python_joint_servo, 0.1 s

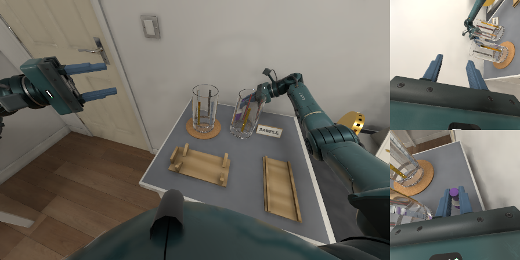R joints 58 32 -17 39 -95 83 -78, 656 -329 85, 40 72 -57, 88 -48 1, 16. L joints 33 53 -13 113 -54 52 -135, 456 156 314, 28 -96 -1, -2 0 -100, 50. Torso joints 334. Base. Head -8 45. Camera 110 -11 464, 70 -10 -71, -14 -99 0
right.servo_j([1.020, 0.561, -0.292, 0.677, -1.665, 1.443, -1.353])
right.gripper.move(0.016)
left.servo_j([0.572, 0.924, -0.233, 1.973, -0.936, 0.900, -2.359])
left.gripper.move(0.050)
torso.move(0.334)
base.move(0.000, 0.000, 0.000)
head.move(-0.141, 0.788)

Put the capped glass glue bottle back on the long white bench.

right.gripper.move(0.040)
head.move(-0.140, 0.787)
